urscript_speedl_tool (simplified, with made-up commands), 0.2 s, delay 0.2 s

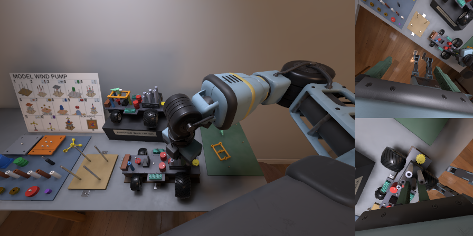R 11 398 203, 1 100 0, 71 0 -70, 19. L -298 71 80, 0 100 0, 94 0 34, 110. Base. Head -20 45. Camera 535, 0 71 71, 100 0 0

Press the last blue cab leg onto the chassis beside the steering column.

right: speedl(in_tool([0.002, -0.001, -0.109, 0.00, 0.00, 0.00]), a=5)
right: rq_move(212)
left: speedl(in_tool([0.000, 0.000, 0.000, 0.00, 0.00, 0.00]), a=5)
left: rq_move(0)
set_base([0.000, 0.000, 0.00])
set_head([0.00, 0.00])
